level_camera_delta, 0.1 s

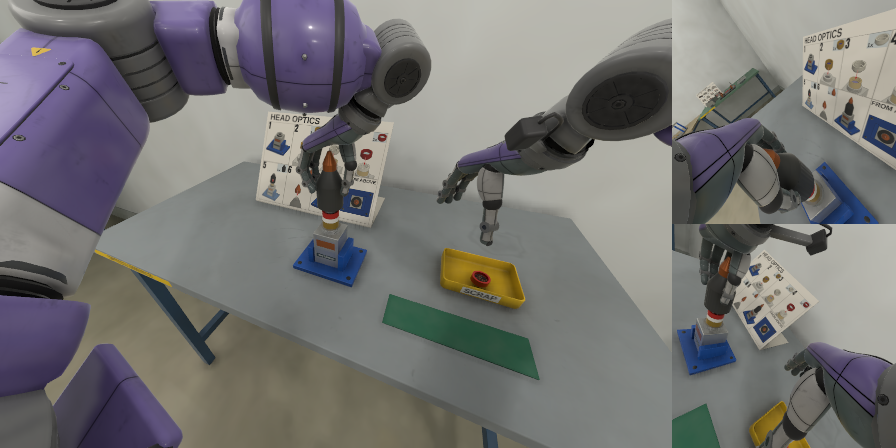R 212 210 311, 0 100 0, -14 0 99, 96, tips 15 -12 123, 21 106 124, 4 107 125, -13 107 121. L -12 199 398, 0 100 0, 87 0 -50, 46, tips 15 -16 124, 21 -78 125, 5 -77 125, -12 -70 122. Base. Camera 1226, 0 59 81, 100 0 0

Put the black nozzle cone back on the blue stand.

R500500500t500500500i500500500m500500499r500500500 L501511500500500500485t501474494i499517497m501508498
